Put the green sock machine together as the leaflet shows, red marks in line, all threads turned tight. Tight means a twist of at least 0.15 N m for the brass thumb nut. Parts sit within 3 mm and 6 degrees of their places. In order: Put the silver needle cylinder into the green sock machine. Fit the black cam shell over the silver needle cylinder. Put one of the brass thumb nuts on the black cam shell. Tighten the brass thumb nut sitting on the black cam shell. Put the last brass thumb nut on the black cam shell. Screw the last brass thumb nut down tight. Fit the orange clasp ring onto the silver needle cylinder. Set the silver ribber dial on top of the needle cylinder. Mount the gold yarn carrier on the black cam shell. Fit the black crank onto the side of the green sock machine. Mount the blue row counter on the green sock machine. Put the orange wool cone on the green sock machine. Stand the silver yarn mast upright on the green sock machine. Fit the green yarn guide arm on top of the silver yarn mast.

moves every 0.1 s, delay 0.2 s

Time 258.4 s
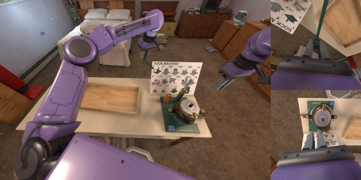C552 R596584319500600500401500484014e617536237 L511584385488597523411500455022e454540317 E518552

R503500497 L504499498 B495500436
L503499498 B495500429
B494500424
R500500499 L500499499 B494500423
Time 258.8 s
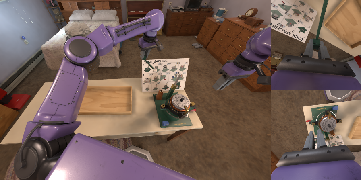C552 R597584319500600500401500484014e617537237 L511584385488597523411500455022e455540317 E518552

B494500425
B495500431
B495500441
B496500453
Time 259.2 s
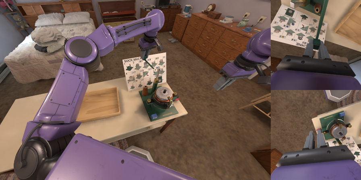C552 R597584318500600500401500484014e617537237 L512584385488597523411500455022e455540317 E518552

R497499501 L497500501500500499500 B497500467
B498500483
R497499502
L497500501
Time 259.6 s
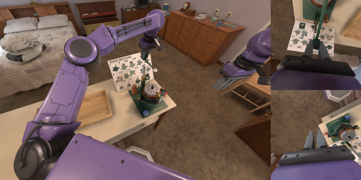C552 R597584319499600500401499484014e617537237 L511584385488597523411500455022e455540318 E518552

hold
hold
hold
L501507499
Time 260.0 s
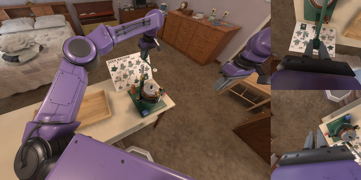C552 R597584319500600500401500484014e618536237 L511584385489597523411500455022e454540317 E518552

L501514499
L501521499
L501521500
L501515499
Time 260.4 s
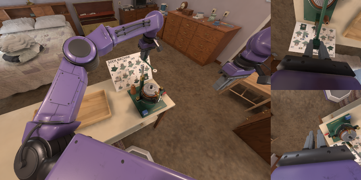C552 R597584319500600500401500484014e617536238 L511586385489597523411500455022e454540318 E518552

hold
L500502499
hold
hold
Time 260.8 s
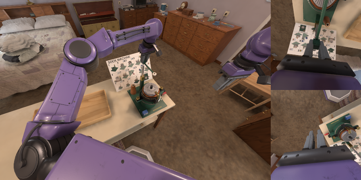C552 R597584319500600500401500484014e617536237 L511592385489597523411500455022e453542318 E518552

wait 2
L500504500
L500508500500499501500
L500513500
L500514500
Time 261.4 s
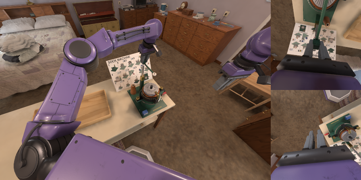C552 R597584319500600500401500484014e617536237 L511592385489597523411500455022e453542319 E518552

L500513500501500500500
L499509500
hold
hold
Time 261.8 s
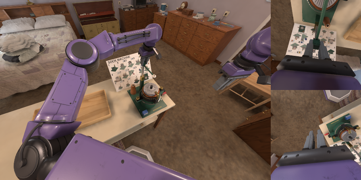C552 R597584319500600500401500484014e617536237 L511597385488597523411499454022e453543319 E518552

L500500500
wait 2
L500502500e499504502
L500505500
L499509500
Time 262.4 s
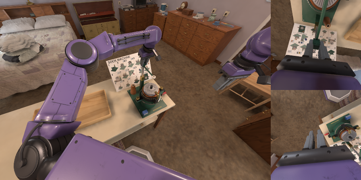C552 R597584319500600500401500484014e617536237 L511598385488596524411500455022e453543319 E518552

L499512500
L500511499
L500507499
L500503500
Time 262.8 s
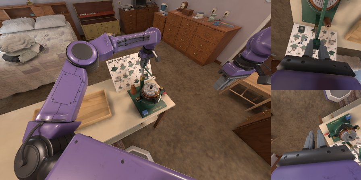C552 R597584319500600500401500484014e617536237 L511601385488596524411500454022e452545320 E518552

hold
hold
hold
L500501500499500500516
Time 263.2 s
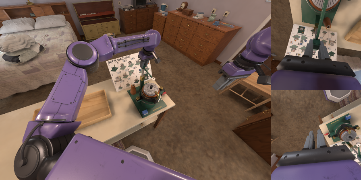C552 R597584319500600500401500484014e617536238 L511602385488596524411500454022e452545321 E518552

hold
L500500500
hold
hold
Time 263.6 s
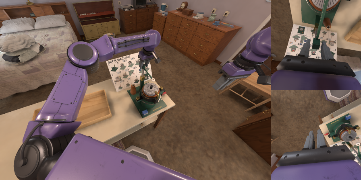C552 R597584319500600500401500484014e617536237 L511603385488597523411500454038e452545320 E518552

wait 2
L500492498
L501484496
L499471491500503501500
L494465486498508501500e488485495
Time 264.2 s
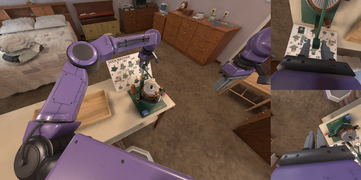C552 R597584319500600500401500484014e617536237 L511601385488597523411500454038e452545320 E518552

L477467480494520503500e467485497
L459476474489531504500e447491499
L443484471487542505500e432496498
L437488469486547504540e428503495
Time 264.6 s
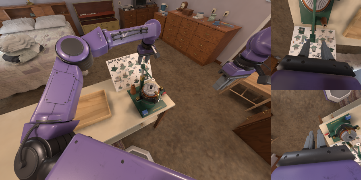C552 R596584319499600500401499484014e617537238 L508591380489597521406496467038e448540319 E518552

L439490471487546503540e433508492
L447491473488542501540e444511491
L461494480491532501523e460510492
L474496486493522500500
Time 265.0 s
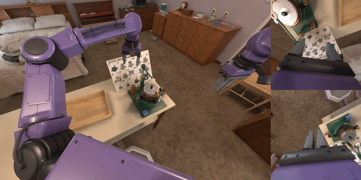C552 R597584319500600500401500484014e618537237 L488586370494599512402491520080e425540317 E518552

L486499493496512501500
hold
hold
hold
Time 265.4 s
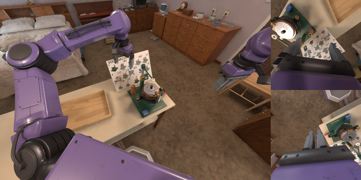C552 R597584319500600500401500484014e617537238 L479585365496600506411493544094e413543315 E518552

R500500500500500500540
R500500500500500500540
R500500500500500500540
R500500500500500500540
